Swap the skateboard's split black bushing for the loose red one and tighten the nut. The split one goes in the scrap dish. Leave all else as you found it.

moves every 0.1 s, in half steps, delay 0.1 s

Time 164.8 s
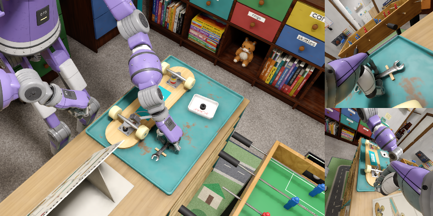C553 R451700391500600500591501541000t515541624i524550625m506550625r490541561e368625348 L528742390500600500419500558010t517471607i518436608m507456571r490460563e490674475

Lr500500502
hold
L500496500m500500501
L500494500r500500501
hold
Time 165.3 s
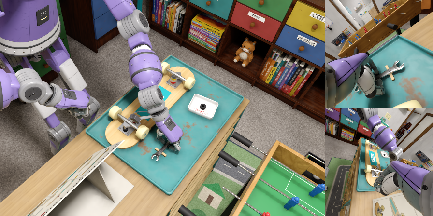C553 R451700391500600500591501541000t515541624i524550625m506550625r490541561e368625348 L528742390500600500419500558010t517471607i518436608m507456574r490460565e490674475

hold
hold
L500506498500504500500
L500512500500508500500
L500514500
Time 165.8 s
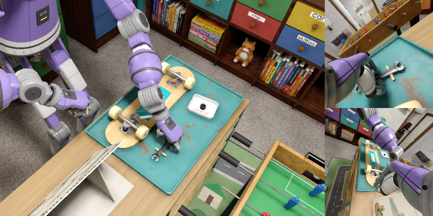C553 R451700391500600500591501541000t515541624i524550625m506550625r490541561e368625348 L528742390500600500419500559010t517471607i518436608m507456574r490460566e490674475

L502514502
L500510500
hold
hold
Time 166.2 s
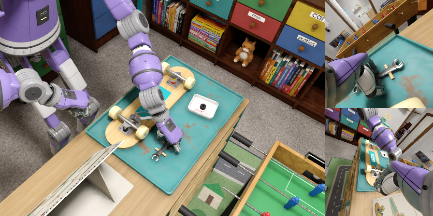C553 R451700391500600500591501541000t515541624i524550625m506550625r490541561e368625348 L528744390500600500421500561010t517471607i518436607m507456574r490460566e490674475

L500498500
L500494500
L500494500
hold
hold
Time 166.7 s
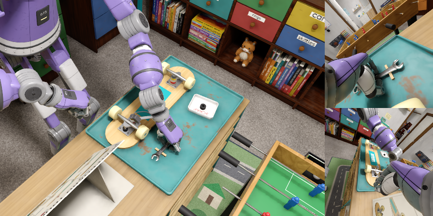C553 R451701391500600500591501541000t515541624i524550625m506550625r490541561e368625348 L528743390500600500421500561010t517471607i518436608m507456574r490460566e490674475

hold
Lt500495500i500505500
hold
Li501505500
Lt500498500i501506500
